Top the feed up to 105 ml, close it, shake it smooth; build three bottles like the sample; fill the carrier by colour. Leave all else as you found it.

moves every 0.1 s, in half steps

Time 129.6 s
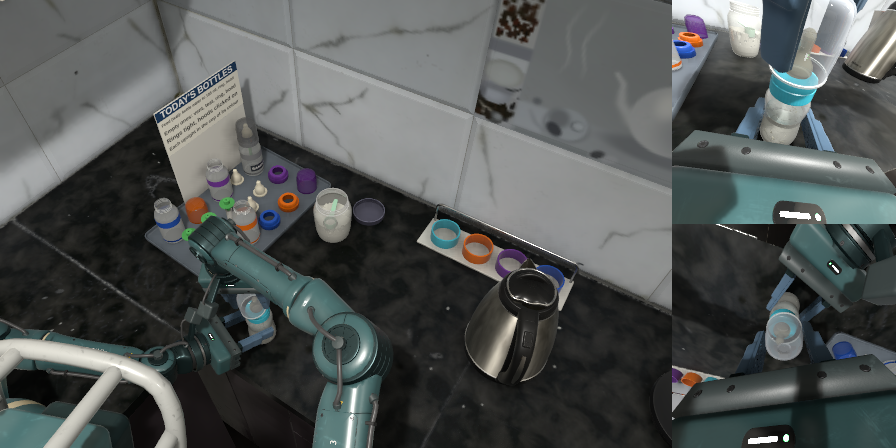C550 R454720385514599509401513509049e502657329 L458740388578525557559500419049e342710359

R500508500510500487500
R505504503503500495500
R508502507
R512502509498500501500
R511502507498500504500
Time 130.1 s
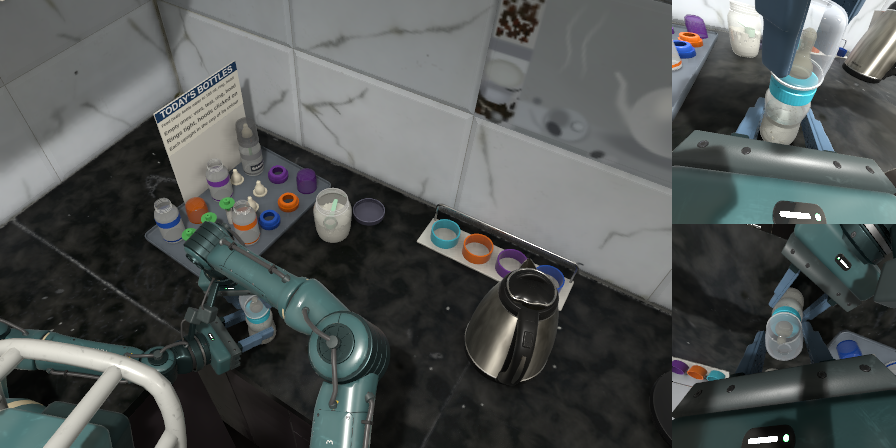C550 R456721386517598511402516509049e501656329 L458740388578525557559500419049e342710359

R507500505495500507506
R505502503491500512500
R504504502490500516500
R504504502490500516500
R501506502491500515500
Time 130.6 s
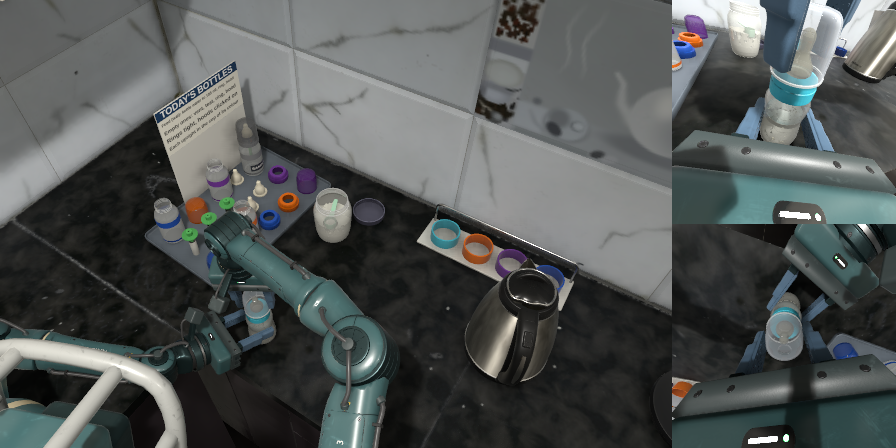C550 R457721386504600503400504508049e504660329 L458740388578525557559500419049e342710359

R499508498493500511500
R496508498
R496506498498500501500
hold
hold
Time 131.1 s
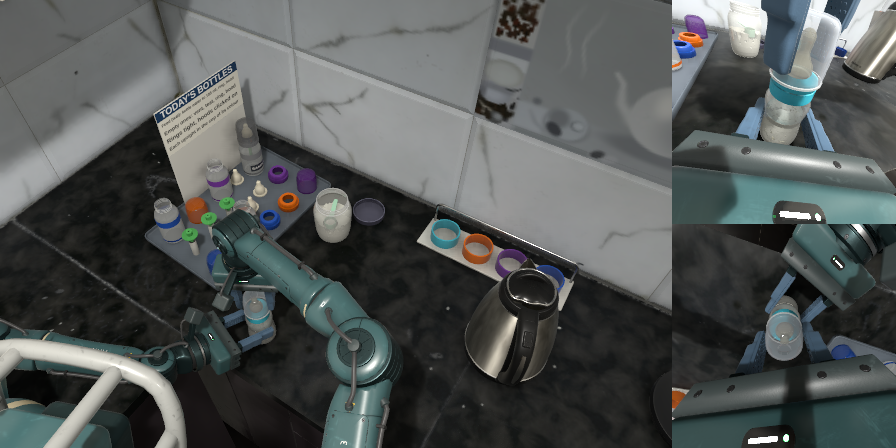C550 R456722386500600501400500508049e506662329 L458740388578525558559500420049e342710359

R497506500500500500490
hold
hold
hold
R499512498
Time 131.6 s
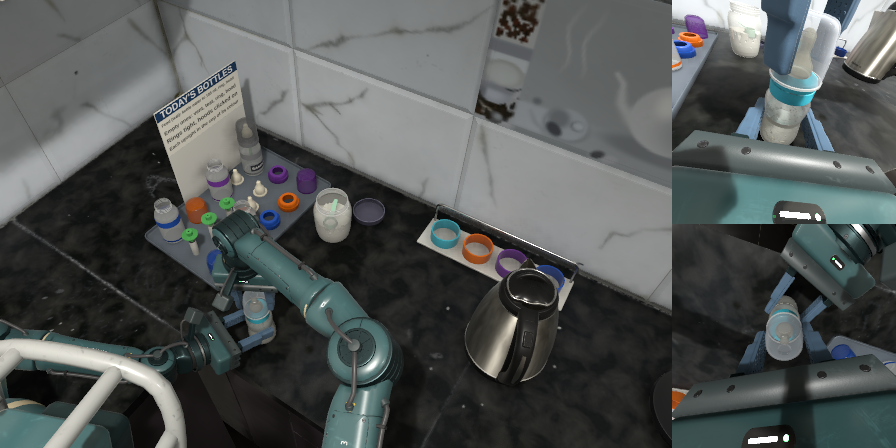C550 R456722386500600501400500508049e506662329 L458740387578525558559500420049e342710359

R499518498
R499522498
R498520501
R501526502
R501530502
